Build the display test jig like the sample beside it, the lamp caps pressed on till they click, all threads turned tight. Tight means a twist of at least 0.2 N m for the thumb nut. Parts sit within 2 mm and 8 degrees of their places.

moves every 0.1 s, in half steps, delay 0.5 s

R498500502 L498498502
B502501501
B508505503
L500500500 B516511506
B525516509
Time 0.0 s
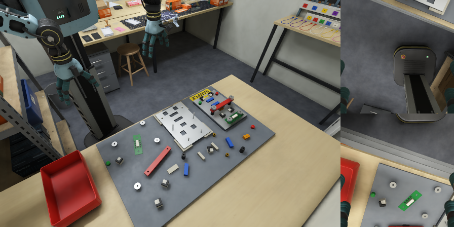C548 R410607379500600500559500581112t519434631i519566631m481566631r481434631e351510354 L482598445500600500441500419112t519566631i519434631m481434631r481566631e484539522

B532521512
B538525514
B543529516
R498498502 B547532517
B549533518
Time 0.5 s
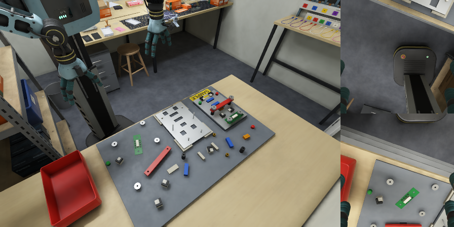C548 R414607379501600500558499581112t519434631i519566631m481566631r481434631e356510354 L485598446501600500442500419112t519566631i519434631m481434631r481566631e487539522

B551534519
B551535520
B550534519
B548532518
B545530517
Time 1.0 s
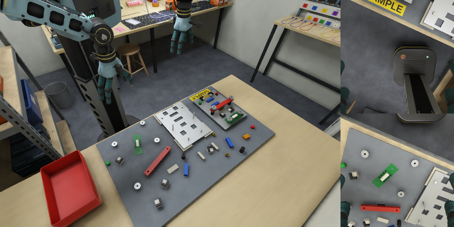C548 R450607381500600500553500585112t519434631i519566631m481566631r481434631e389510353 L517598452500600500447500415112t519566631i519434631m481434631r481566631e510539528

B540527515
B534522513
B527518510
B520513507
B512508504
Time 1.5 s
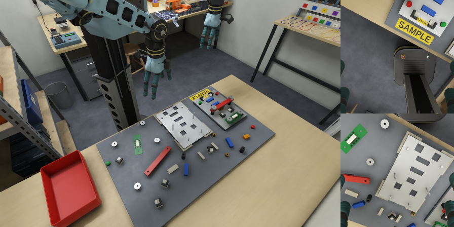C548 R490607387500600500546500589112t519434631i519566631m481566631r481434631e431510354 L552598463500600500453500411112t519566631i519434631m481434631r481566631e539539538

hold
hold
hold
hold
hold
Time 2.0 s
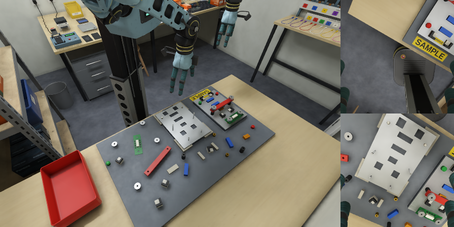C548 R512607392500600500543500590112t519434631i519566631m481566631r481434631e456510356 L571598470500600500457500410112t519566631i519434631m481434631r481566631e557539545

hold
hold
hold
hold
hold
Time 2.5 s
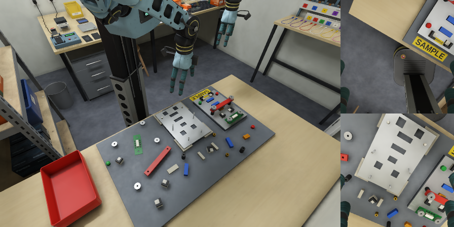C548 R512607392500600500543500590112t519434631i519566631m481566631r481434631e458510357 L570598470500600500457500410112t519566631i519434631m481434631r481566631e558539546

hold
hold
hold
R497498494498502500500
R494496477496510499500
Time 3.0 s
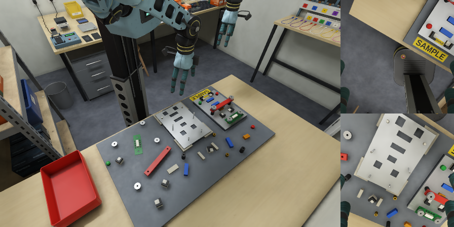C548 R512607392500600500543500590112t519434631i519566631m481566631r481434631e458510357 L571598470500600500457500410112t519566631i519434631m481434631r481566631e558539546

R490492451493518497500
R484490426491530493500e450498494
R475488403489540494500e432498493
R464486386489550492500e418504493
R453490380489556492500e406514493
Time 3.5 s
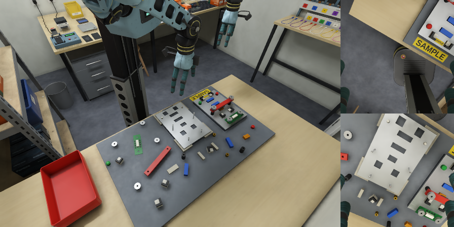C548 R512607391500600500543500590112t519434631i519566631m481566631r481434631e458510357 L571598470500600500457500410112t519566631i519434631m481434631r481566631e558539546

R441498382493562491500e397530492
R433512395496566490500e396548492
R430528416503566491500e402564493
R437546445511564492500e410588492
R450564480515556494500e428606491
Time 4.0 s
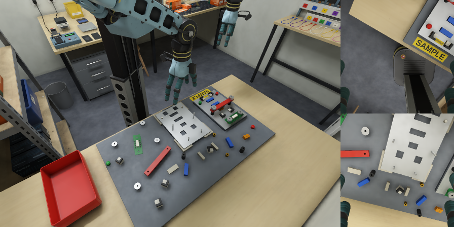C548 R509605373504600493565503576112t519434631i519566631m481566631r481434631e446510355 L571598470500600500457500410112t519566631i519434631m481434631r481566631e558539546

R472578515519548495500e454622489
R497588547522536497500e479630485
R522586574522522499500
R543578594518510501500e538622482
R555568605512500502500e565610486
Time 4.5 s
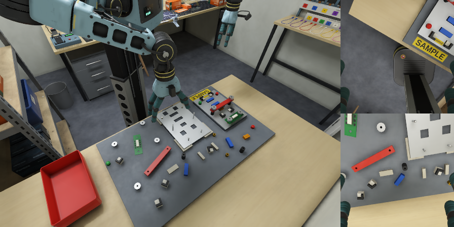C548 R496610353507600494592496539112t519434631i519566631m481566631r481434631e424521353 L571598470500600500457500410112t519566631i519434631m481434631r481566631e558539546

R562554608507490503500e583584485
R559544602499484504500e597562487
R552532587493480505500e600542490
R543522570486478504500e596522493
R537516553482478503500e592506496
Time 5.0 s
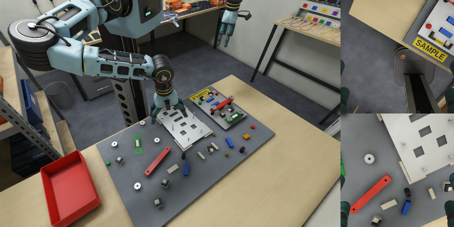C548 R498627365508599507598490518112t519434631i519566631m481566631r481434631e420546350 L571598470500600500457500410112t519566631i519434631m481434631r481566631e558539546

R528510536480480503500e583492497
R520506523480484501500e569486499
R514502512484488501500e553486502
R509502507488492500500e537492502
hold
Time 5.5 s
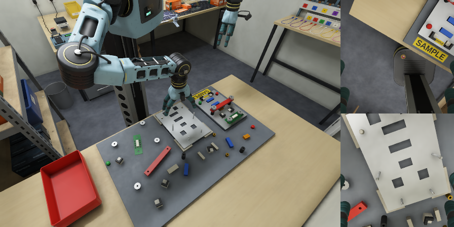C548 R509635384504600505595495530112t519434631i519566631m481566631r481434631e439560348 L571598470500600500457500410112t519566631i519434631m481434631r481566631e558539546

R500500502496498501500
hold
hold
hold
hold
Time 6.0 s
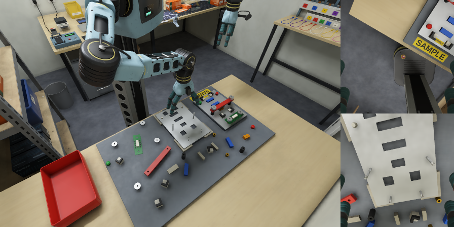C548 R513637388503600493592500539112t519434631i519566631m481566631r481434631e452558348 L571598470500600500457500410112t519566631i519434631m481434631r481566631e558539546

hold
R496498503
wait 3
R494498489t500506500i500494500m500494500r500506500
R489498469498500498500t500512500i500488500m500488500r500512500
R479498428496500499500t500512500
R466498390493500497500t500511500i500489500m500489500r500511500
R457498357493500497500t500511500i500489500m500489500r500511500
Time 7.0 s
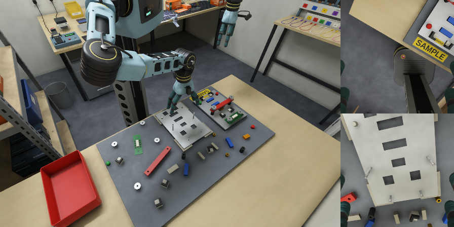C548 R513637388503600492592500540112t519434631i519566631m481566631r481434631e454558348 L571598470500600500457500410112t519566631i519434631m481434631r481566631e558539546

R452498339491500495500t500511500i500489500m500489500r500511500
R449498334489500496500t500511500i500489500m500489500r500511500
R449498332489500496500t500511500i500489500m500489500r500511500
R449498332489500498500t500511500i500489500m500489500r500511500
R449498332489500498500t500511500i500489500m500489500r500511500
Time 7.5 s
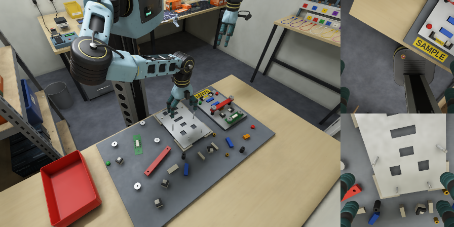C548 R511637378504599490592500540091t519447631i519554631m481554631r481446631e446556347 L571598470500600500457500410112t519566631i519434631m481434631r481566631e558539546

R449502332489500498500t500512500i500489500m500489500r500511500
R449512332489500496500t500505500i500488500m500488500r500511500
R451538332489500496500t500505499i500495499m500495499r500505499
R452570336489500496500t500501499r500503499e543522491
R457594355489500496500t500507498i500493498m500493498r500508498e567536489
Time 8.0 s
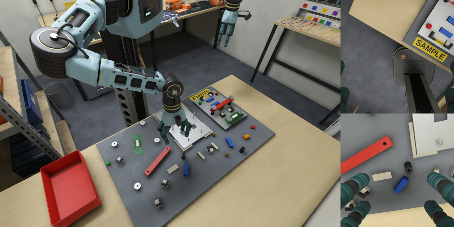C548 R502636343507599485592499540060t519463631i519539632m481539632r481461632e428550348 L571598470500600500457500410112t519566631i519434631m481434631r481566631e558540546

R465600380489500498500t500501500i500497500m500497500r500503500
R478586423t500506499i500490498m500490498r500510498
R488564461494500499500t500499501i500501501m500501501r500499501
R496536488t500499501i500501501m500501501
Rt500497501
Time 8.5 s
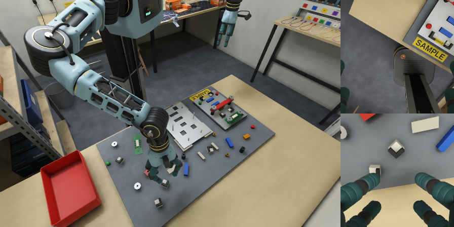C548 R493642307510597480591499540037t519474631i519527631m481527631r481473631e428551348 L571598470500600500457500410112t519566631i519434631m481434631r481566631e558540546

R501504504
Ri500501500m500501500r500499500
hold
hold
hold
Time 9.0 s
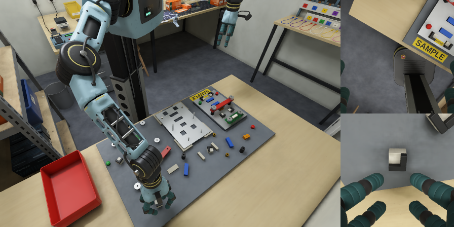C548 R488659290511596476591499541029t519477631i519523631m481523631r481478631e439559348 L571598470500600500457500410112t519566631i519434631m481434631r481566631e558539546

hold
R499496504
hold
hold
R501498504
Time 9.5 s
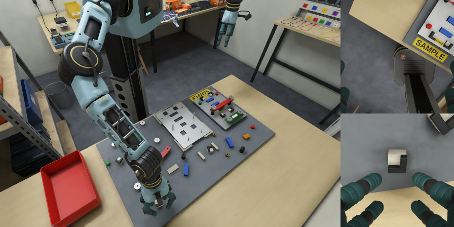C548 R488660290511596475591500540033t519476631i519524631m481524631r481476631e440560348 L571598470500600500457500410112t519566631i519434631m481434631r481566631e558539546

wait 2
R499510504498502500500
R499522504498506500500
R499534504
R500538502500506500500t500505500i500495500m500495500r500505500
R500534502
R498526502t500505500i500495500m500495500r500505500
R498514502t500505500i500495500m500495500r500505500
Rt500505500i500495500m500495500r500505500
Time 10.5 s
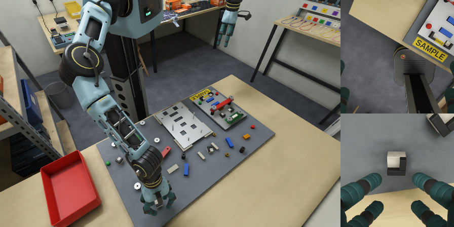C548 R489661290511596475592500539033t519476631i519524631m481524631r481476631e441560348 L571598470500600500457500410112t519566631i519434631m481434631r481566631e558539546

Rt500501500i500498500m500495500r500505500
Ri500500499m500495500r500505500
Ri500500499m500495500r500505500
Rm500495500r500505500
Rm500495500r500505500
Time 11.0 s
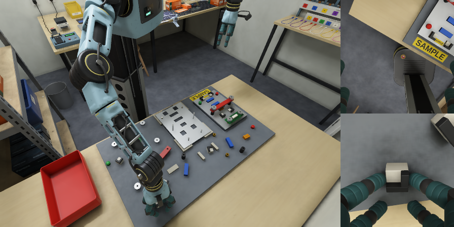C548 R489668290510596475593500537023t519481631i519519631m481519631r481481631e445565349 L571598470500600500457500410112t519566631i519434631m481434631r481566631e558539546

Rm500495500r500505500
Rm500495500r500505500
Rm500495500r500505500
Rt500504499i500496499m500496498r500503498
Rt500509497i500489497m500490495r500510495
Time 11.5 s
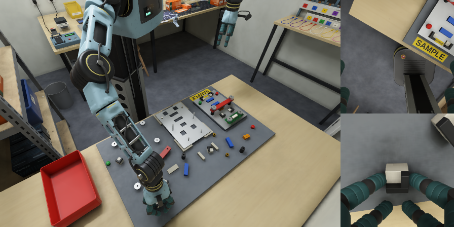C548 R489668290510596475593500537022t519481631i519519631m481512631r481488631e445566349 L571598470500600500457500410112t519566631i519434631m481434631r481566631e558539546

Rt500513495i500482493m500484491r500516491
Rt500513495i500480492m500483490r500517490
Ri500480492r500517491
hold
R499488504
